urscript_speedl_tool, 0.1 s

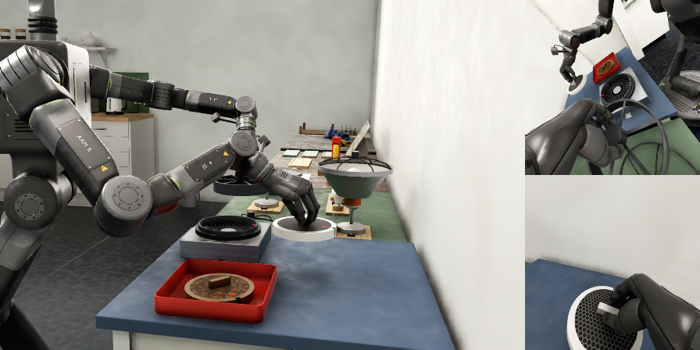R 105 313 1135, 32 92 23, 88 -19 -44, 10, tips 16 34 125, 21 58 126, 4 59 125, -12 59 121, -28 54 109. L -64 292 1554, 0 100 0, -1 0 100, 34, tips 15 -22 125, 21 -71 125, 4 -72 125, -13 -65 121, -28 -67 109. Base. Camera 461, 0 19 98, 100 -2 0

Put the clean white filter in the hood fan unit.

speedl(in_tool([0.087, -0.210, -0.015, 0.12, 0.08, -0.22]), a=5) # right
rq_move(255) # right
set_thumb([0.000, 0.000, 0.000]) # right
set_index([0.000, 0.000, 0.000]) # right
set_middle([0.000, 0.000, 0.000]) # right
set_ring([0.000, 0.000, 0.000]) # right
set_little([0.000, 0.000, 0.000]) # right
speedl(in_tool([0.001, 0.003, 0.001, 0.00, 0.00, 0.00]), a=5) # left
rq_move(205) # left
set_thumb([0.000, 0.000, 0.000]) # left
set_index([0.000, 0.000, 0.000]) # left
set_middle([0.000, 0.000, 0.000]) # left
set_ring([0.000, 0.000, 0.000]) # left
set_little([0.000, 0.000, 0.000]) # left
set_base([0.000, 0.000, 0.00])
